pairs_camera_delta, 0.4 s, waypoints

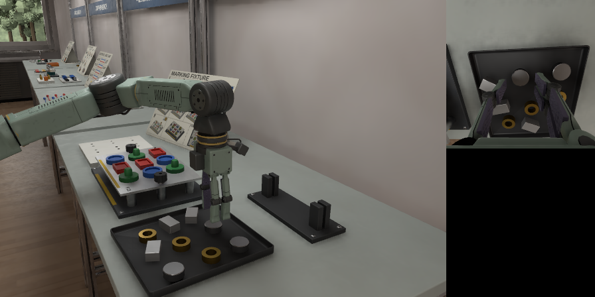R -22 131 834, 0 95 31, 47 27 -84, 54. Base. Camera 1305, 0 -95 -31

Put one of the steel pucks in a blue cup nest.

position x=+0 y=+30 z=+11 rotation rx=-0.1 ry=+0.0 rz=-0.1 | base forward=+0 left=+0 turn_left=+0.0
